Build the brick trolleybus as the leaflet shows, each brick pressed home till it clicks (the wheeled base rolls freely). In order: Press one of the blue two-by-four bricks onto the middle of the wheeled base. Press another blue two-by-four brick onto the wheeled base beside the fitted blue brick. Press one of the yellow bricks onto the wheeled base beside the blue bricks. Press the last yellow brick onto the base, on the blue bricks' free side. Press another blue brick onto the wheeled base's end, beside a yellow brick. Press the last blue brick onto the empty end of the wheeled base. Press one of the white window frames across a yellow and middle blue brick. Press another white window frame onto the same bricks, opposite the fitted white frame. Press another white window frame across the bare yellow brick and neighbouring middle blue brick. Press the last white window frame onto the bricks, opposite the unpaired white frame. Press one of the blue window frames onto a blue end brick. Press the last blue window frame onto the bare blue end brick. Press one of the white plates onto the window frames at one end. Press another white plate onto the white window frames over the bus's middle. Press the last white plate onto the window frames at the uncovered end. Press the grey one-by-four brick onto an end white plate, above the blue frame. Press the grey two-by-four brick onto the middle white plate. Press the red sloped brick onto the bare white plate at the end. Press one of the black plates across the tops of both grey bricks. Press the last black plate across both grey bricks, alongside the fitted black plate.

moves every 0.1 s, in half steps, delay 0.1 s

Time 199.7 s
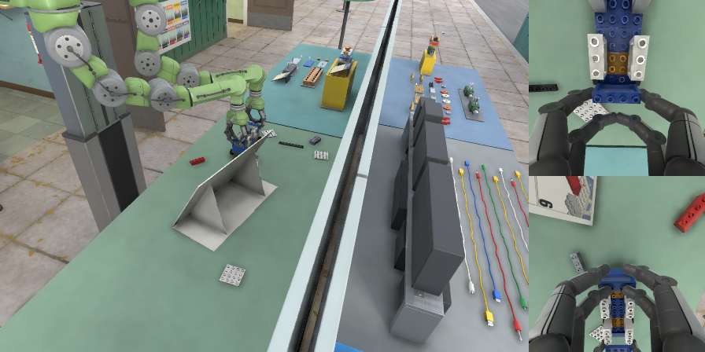C538 R476694563500600500406500534016t518484647i518516647m482516646r482484646e409626524 L493700613499600500406499533056t518536646i518463646m482495639r482505639e419636593

Lt501477496i496536491m500505501r500496501
L498498498t500501505i497507504m500473512r500527512
Lt500528503i499479503m500444510r500556510
Lt499536499i500468500m500443505r500556505
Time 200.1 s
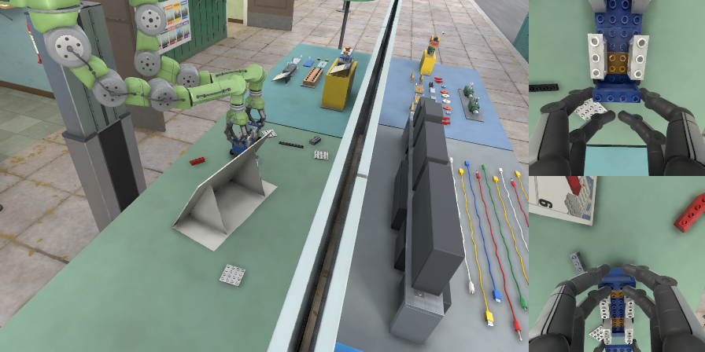C538 R476694563500600500406500533016t518484647i518516647m482516646r482484646e409626524 L494699613500600500406500534060t519538649i518462649m482483648r482518648e419636593

Rm500501501 Lt500530496i500470497m500462497r500543496
Li500480496m500477495r500523495
Lt500505499
Lt500501500
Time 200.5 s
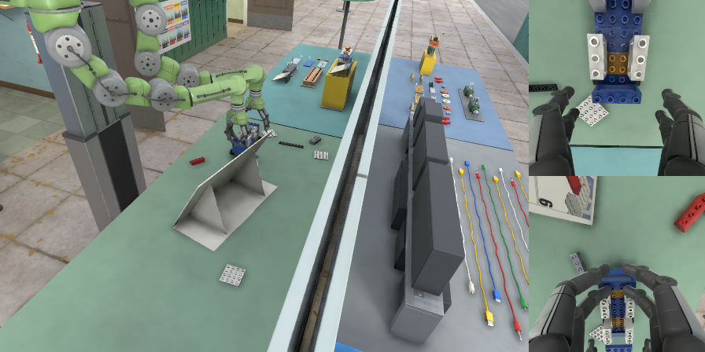C538 R476694563500600500406500533016t518484647i518516647m482516647r482484646e409626524 L493700613499600500406499533126t519572647i518429648m482430648r482571648e419636593

Lt500501500
hold
hold
R496472491500502498500 L498466500
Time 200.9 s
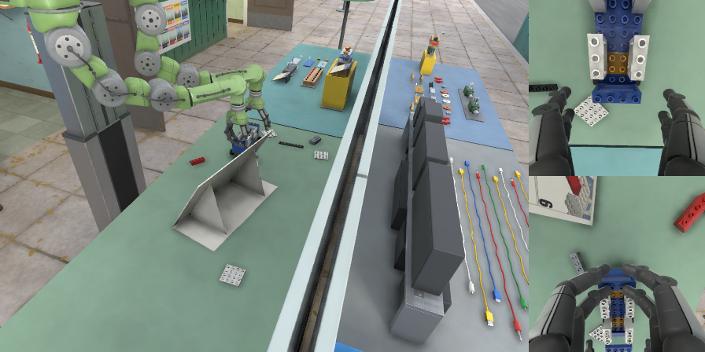C538 R476694563500600500406500534016t518484647i518516647m482516647r482484646e409626524 L493700613499600500406499533126t519574647i518426647m482426647r482574647e419636593

R493444475499506496500 L502436502500504500500
R487438439495514495500 L520440510500526500500
R480448402491522494500m500500499 L539464521500550500500t500497500i500502500m500502500r500497500
R480458384488526490500 L556496528500566500500t500491500i500508500m500508500r500492500
